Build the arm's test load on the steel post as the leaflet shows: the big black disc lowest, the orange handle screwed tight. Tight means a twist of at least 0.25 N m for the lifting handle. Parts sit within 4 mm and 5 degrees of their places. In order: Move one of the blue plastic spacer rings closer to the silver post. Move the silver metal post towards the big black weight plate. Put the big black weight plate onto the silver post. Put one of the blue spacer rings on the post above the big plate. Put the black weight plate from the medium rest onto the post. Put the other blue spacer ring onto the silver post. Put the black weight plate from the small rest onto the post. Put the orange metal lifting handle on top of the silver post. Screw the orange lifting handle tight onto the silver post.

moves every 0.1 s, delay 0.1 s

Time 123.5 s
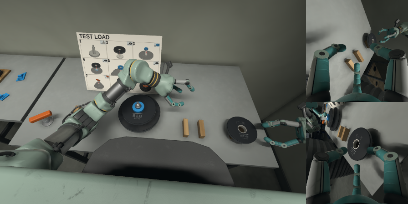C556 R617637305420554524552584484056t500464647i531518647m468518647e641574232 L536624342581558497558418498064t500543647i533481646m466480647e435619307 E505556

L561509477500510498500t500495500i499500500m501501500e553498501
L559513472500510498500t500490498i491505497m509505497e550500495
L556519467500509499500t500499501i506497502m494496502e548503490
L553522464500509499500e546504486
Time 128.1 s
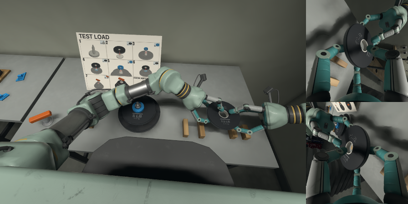C556 R575623315420555525552584484056t500464647i531518646m469519646e640575234 L554622321580555476552416484056t500536647i531482647m469482646e441607317 E505556

R437489512 L436490512i499504499
R436493513 L436494512
R435496513 L435497512500500500500e447495488
R435497513e475541541 L435497512500499500500
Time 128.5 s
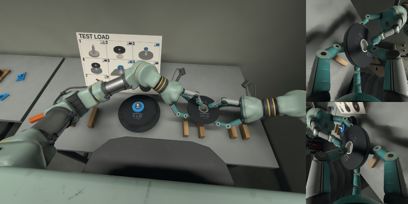C556 R555621320420554524552584484056t500464647i531518646m469518647e636587244 L534620326580554476552416484056t500536647i531483646m469482646e422605316 E505556

R435497512e471540544 L435498511
R435497512500499499500m501495499e468538546 L435498511i499503499
R436497512i499497500 L435498512
R436496513 L435497512
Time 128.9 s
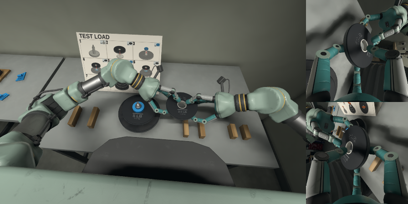C556 R534621325420555523552584485056t500464647i531518646m469518647e626600258 L513620330581554477552416485056t500536647i531482646m469482646e405602310 E505556

R436497513501500500500 L435498512
R435497513 L435498512
R436497513i498497499m501496499 L435498512500499500500m501503500
R438498512500500500500 L437499511
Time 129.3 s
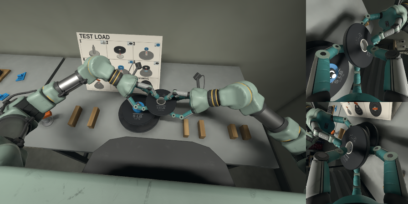C556 R513621330419555523552584485056t500464647i531518647m469518647e613609273 L492621335581554477552416485056t500536647i531482646m469482646e391597303 E505556

R443500511 L443501510
R452503509 L452503508
R464505507m502496499 L464505506
R477506504 L476505503i499504500
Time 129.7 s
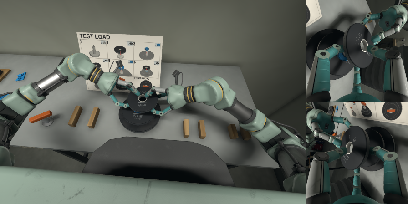C556 R496622334419555523553584485055t500464647i531517647m468518647e599613284 L475622339581554478552416485056t500536647i531482646m469482647e383593297 E505556

R489503501 L488504501
hold
R500498498i499498500
hold
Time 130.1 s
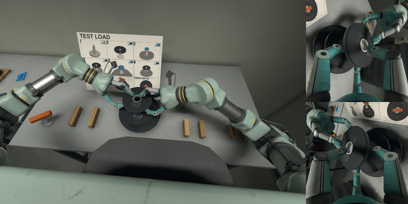C556 R493624334420555523553584485055t500464647i531518647m468518647e596615285 L472624340581554478552416485056t500536647i532482647m469482647e381593296 E505556

hold
R501499498i499497499 L501499498
R502501498m502496499 L502501498
R502505498 L502505498
R503509498 L502509498
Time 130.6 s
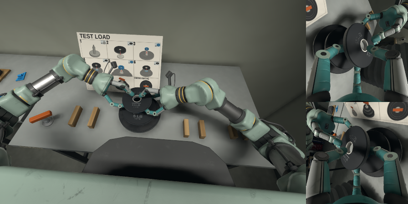C556 R493624334420555523553584485056t500464647i531518647m469518647e596615284 L472624339581554478552416485056t500536647i532482647m469482647e382593296 E505556

R502513498i500497499 L502513498i498504499
R502516498m502496499 L501515498
R501517498 L501516498
R501517499 L501516498m500503499
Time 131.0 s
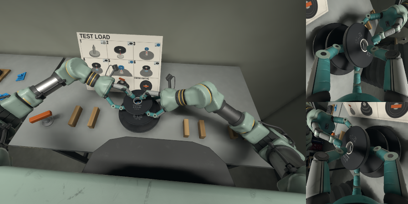C556 R493628334419555523553584485056t500464647i531518646m469518646e596617282 L472629339581554478552416485056t500536647i531482647m469482647e382595296 E505556

R501515499m502496499 L501515498
R501513499 L501513498
R501509499 L501509499
R501506498 L501506498
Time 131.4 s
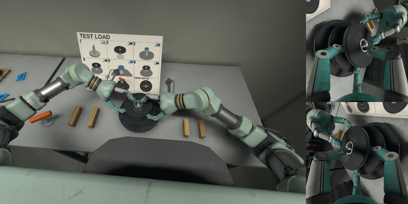C556 R493635334419555523553584485056t500464647i531518646m469518646e596619279 L472635339581554478552416485056t500536647i531482647m469482646e384597295 E505556

hold
Rm502496500 Li498504499
R501499499i499498500
hold
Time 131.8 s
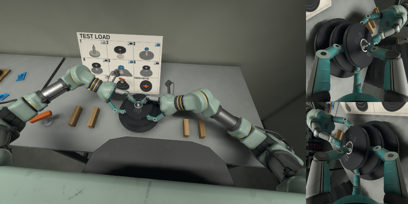C556 R493636334419555523553584485055t500464647i531517646m469517646e596619279 L472636339581554478552416485055t500536647i531483646m469484646e384598295 E505556

hold
R503498498i499499500 L498498499t500499500i498501500m500500501
R506498498m501498500 L494498500
R511497496i499500500 L489497501m501499501
R516496496500499500500m501499500 L482496502500499501500i497500500
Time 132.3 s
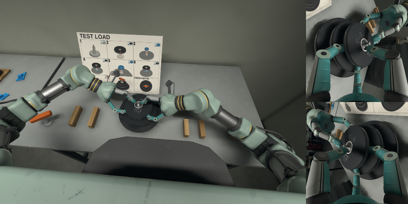C556 R494636334419554523552584485055t500464647i531516647m469516647e597619279 L471636339581554477552416485054t500535647i531484647m469484647e383598295 E505556

R524494494 L472494502500497501500
R532492494500498499500i499501499m501499499 L462492500500494501500m501498499
R541490495500497499500i500501500m500501500 L451491495500491500500i499500500
R550487497500495499500m499502500 L443490491500489500500i501499500
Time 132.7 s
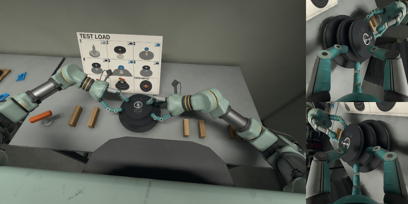C556 R503635333419555522553583486053t500464647i530517646m470516646e604615276 L460635340582554481553416488052t500535647i529483647m471482646e377594290 E505556

R558484498500494499500 L436488489500487501500m499500500
R563482498499493499500e539470485 L432488487500486501500
R566481498499493499500 L430489487500485501500
R566481498500493499500 L429492486500485501500
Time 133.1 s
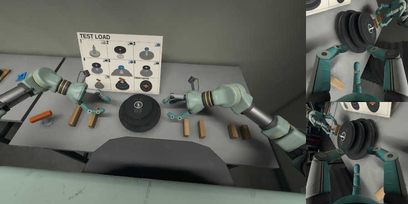C556 R520630332419556517555583489055t500464647i531518647m469517647e615608272 L441632338583555493555416496053t500535647i530483647m470483646e368587280 E505556

R563481498500494499500 L429494486500485501500
R557483499500494499500 L428496486500485501500
R547485499500495499500 L428498487500484501500
R537489499500496499500 L428499487500484501500
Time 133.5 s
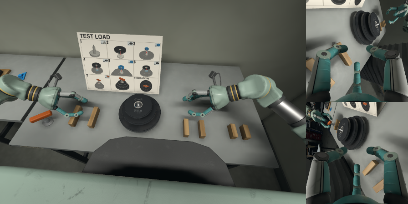C556 R542624332419557510557582493055t500464647i531518647m469518647e627596265 L415630334583556509555417507054t500535647i530482647m470483646e357571264 E505556

R523493499500497500500 L428500487500484501500
L428500486500485501500
L429500486500485501500
L430501486500485501500
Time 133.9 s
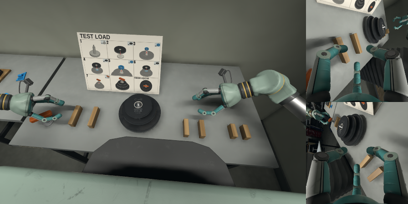C556 R548622331418557508557582495055t500464647i531518647m469518647e629593264 L391631331579557524554418516054t500535647i530482647m470483646e354559259 E505556

L433501486500485500500
L437501487500486500500
L447500489500488501500
L460500491500491501500
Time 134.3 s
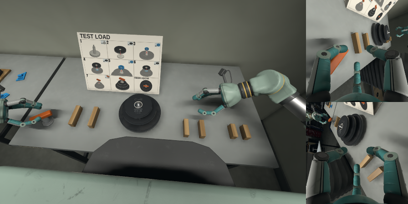C556 R548622331418557508557582495055t500464647i531518647m469518647e629593264 L369632328574557536551418525054t500535647i530482647m470483646e354556258 E505556

L477500495
L490499497
hold
hold
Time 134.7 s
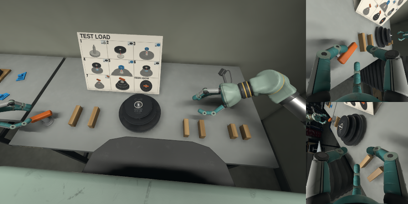C556 R548623331418557508557582495055t500464647i531518647m469518647e629593264 L363632327572557539550418527054t500535647i530482647m470483646e354557258 E505556

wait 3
R502499498 L503498498
hold
hold
R502499499
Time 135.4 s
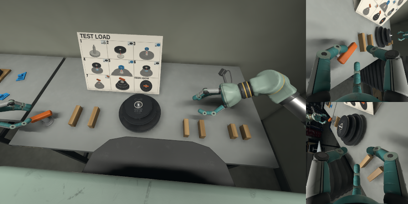C556 R548623331419557508557582495055t500464647i531518647m469518647e629593264 L363632327572557539550418527054t500535647i530482647m470483646e354556258 E505556

hold
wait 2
L502501499
L504504500
L505509501
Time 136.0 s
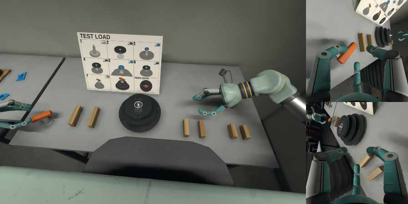C556 R549623331418557508557582495055t500464647i531518647m469518647e629593264 L363632327572557539550418527054t500535647i530482647m470483646e354557258 E505556

L506512501
L507514502500499500500
L508515502
L508515503
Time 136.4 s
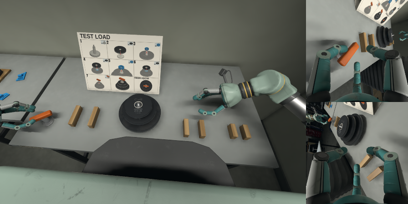C556 R549623331418557508557582495055t500464647i531518647m469518647e629593264 L365636328572557539550418527054t500535647i530482647m470483646e355560258 E505556

L508514502
L506512502
L505509501
hold
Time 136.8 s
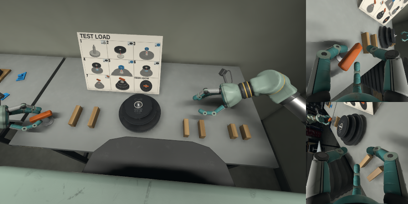C556 R549623331418557508557582495055t500464647i531518647m469518647e629593264 L367641329572557540550418528054t500535647i530482647m470483646e355564258 E505556

hold
hold
hold
Li494504502m506504502
hold
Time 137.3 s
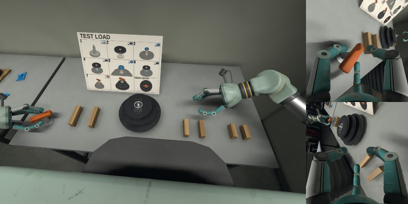C556 R549623331418557508557582495055t500464647i531518647m469518647e629593264 L368643329572557540550418528053t500535647i529483647m470483647e355566258 E505556

Li494504502m506504502
Li494504501m507504501
Li493504501m507503501
Li492504500m507504500
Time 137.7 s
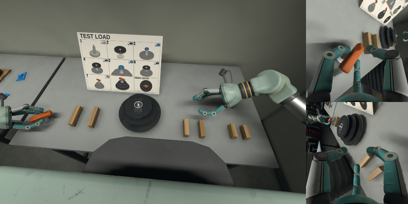C556 R549623331418557508557582495055t500464647i531518647m469518647e629593264 L368643329572557540550418528040t500535647i522488649m478488649e355566258 E505556

Li491505499m509505499
Li490505498m509505499
Li489506497m509505498
Li489505496m511505497
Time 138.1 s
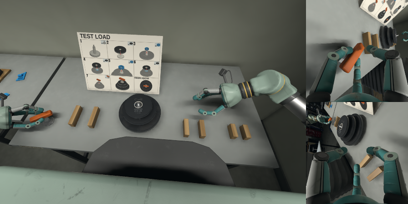C556 R549623331418557508557582495055t500464647i531518647m469518647e629593264 L368643329572557540550418528034t500535647i518491650m481491651e355566258 E505556

Li489504497m512504497
hold
Li489502497
Li489503496
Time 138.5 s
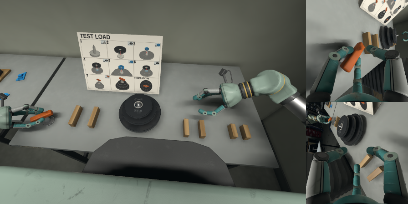C556 R549623331418557508557582495055t500464647i531518647m469518647e629593264 L368643329572557540550418528034t500535647i518492651m482492651e355566258 E505556

L501496499
L501493499
L504486500
L508479502500501501500
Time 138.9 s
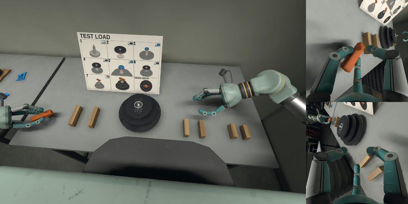C556 R549623331419557508557582495055t500464647i531518647m469518647e629593264 L368642329572557540550418528034t500535647i518492651m482492651e355565258 E505556

L516471506
L524463510500503500500
L532457515500503500500
L538452518500504500500
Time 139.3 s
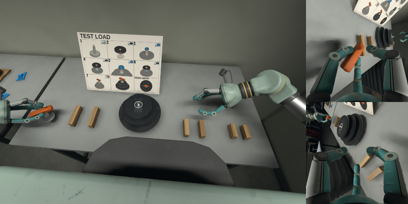C556 R549623331419557508557582495055t500464647i531518647m469518647e629593264 L374632332572558538551418527034t500535647i518492651m482492651e354555258 E505556

L542451519500504500500
L544450520501505500500
L544450520500505500500
L544450520500505500500
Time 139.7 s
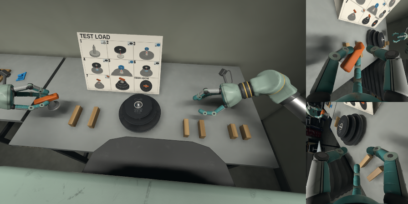C556 R549623331418557508557582495055t500464647i531518647m469518647e629593264 L388616339574558534552418524034t500535647i518492651m482492651e354548257 E505556

L545453519500504499500
L548458518501504499500
L552466515501505499500
L556475512501506500500
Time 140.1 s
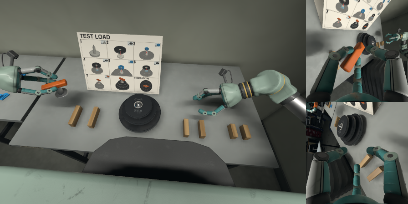C556 R548623331418557508557582495055t500464647i531518647m469518647e629593264 L403603345576557530553418521034t500535647i518492651m482492651e354551259 E505556

L560484509500506500500
L564491507500506500500
L567495506500506500500
L568497505501507500500
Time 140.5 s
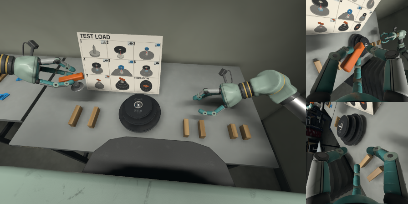C556 R548623331419557508557582495055t500464647i531518647m469518647e629593264 L421599348578558525555418518034t500535647i518492651m482492651e356565263 E505556

L568499504501507500500
L568500502501507499500
L567503497500507499500
L565506492500507500500
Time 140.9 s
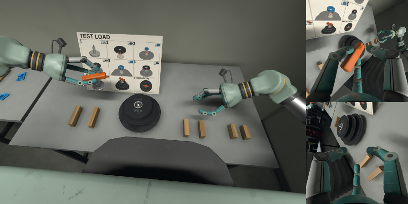C556 R548623331418557508557582495055t500464647i531518647m469518647e629593264 L446600349580557518556418513034t500535647i518492651m482492651e364581278 E505556

L564509486500507500500
L563511481500507500500
L561513479500507500500
L557513479500506500500
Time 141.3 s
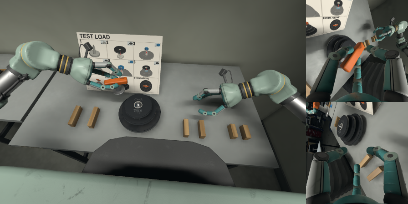C556 R548623331418557508557582495055t500464647i531518647m469518647e629593263 L467604343581558511557418509034t500535647i518492651m482492651e372589287 E505556

L550512481501505500500
L540509484501504499500
L528506488500503499500
L515502493
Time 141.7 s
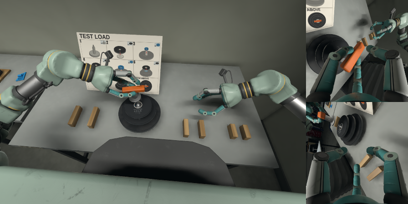C556 R548623331418557508557582495055t500464647i531518647m469518647e629593263 L480607338582557508557418505034t500535647i518492651m482492651e378594292 E505556

L506500496500501500500
hold
L499498499
hold
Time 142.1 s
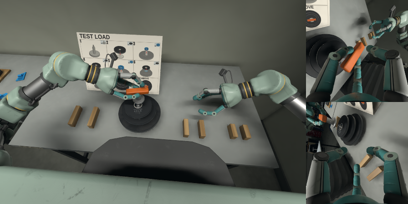C556 R548623331418557508557582495055t500464647i531518647m469518647e629593263 L483608337582557507557418505034t500535647i518492651m482492651e381596294 E505556

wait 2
L498498499
L498499499
hold
L499499499
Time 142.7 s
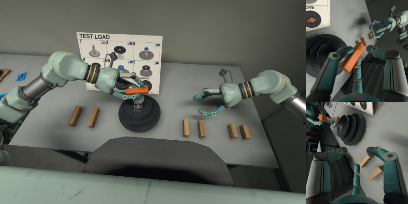C556 R548623331418557508557582495055t500464647i531518647m469518647e629593263 L482608337582557507557418505034t500535647i518492651m482492651e380596293 E505556

hold
hold
L499499499
L498501498
L497503497
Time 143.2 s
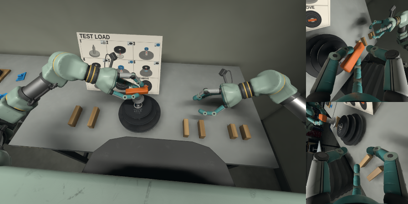C556 R548623331418557508557582495055t500464647i531518647m469518647e629593263 L482608337582557507557418505034t500535647i518492651m482492651e380596293 E505556

L497505496
L498506497
L499506498
L499506499
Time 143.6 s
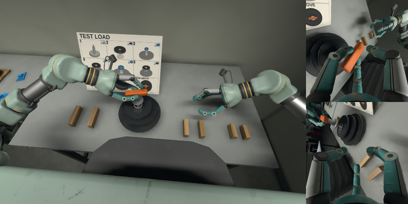C556 R548623331418557508557582495055t500464647i531518647m469518647e629593264 L482610337582557507557418505034t500535647i518492651m482492651e380596292 E505556

L500506499
L500506498
L500507498
L499507498
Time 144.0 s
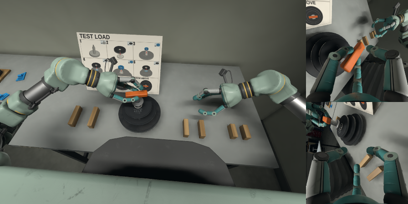C556 R548623331418557508557582495055t500464647i531518647m469518647e629593263 L482613337582557507557418505034t500535647i518492651m482492651e379597291 E505556

L499506499
L499506499
L500506499
L500505499
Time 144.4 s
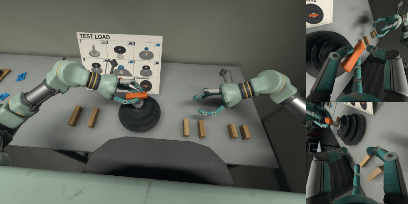C556 R548623331418557508557582495055t500464647i531518647m469518647e629593263 L481616337582557507557418505034t500535647i518492651m482492651e380598290 E505556

L500503499
hold
hold
hold
L500500499t500504501i493500498m506500498
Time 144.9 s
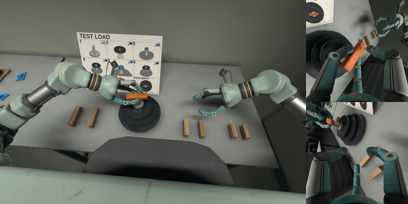C556 R548623331418557508557582495055t500464647i531518647m469518647e629593264 L481617337582557507557418505033t500535647i519492651m482493651e380599290 E505556

Lt500523503i515487503m484487503
Lt500549497i544471499m457472500
Lt500559486i568458484m434460486
Lt500549480i563464475m439465478
Lt500529482i540477476m459476475
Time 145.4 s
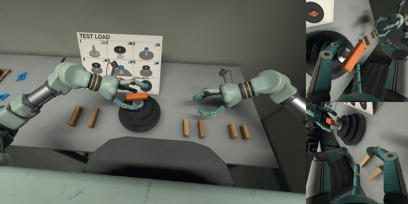C556 R548623331418557508557582495055t500464647i531518647m469518647e629593264 L481617337582557507557418505142t500589641i568461648m434462649e380599290 E505556

Lt500513490
Lm492495492
Lt500504496
Lt500502497
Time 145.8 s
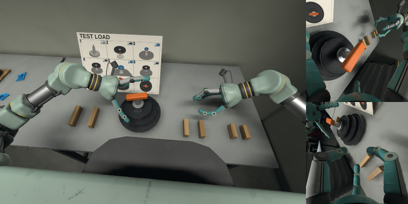C556 R548623331418557508557582495055t500464647i531518647m469518647e629593264 L482617337582557507557418505142t500608628i595445629m405445629e380599290 E505556

Lt500501499
L500491499
L500481498
L501468498499500501500
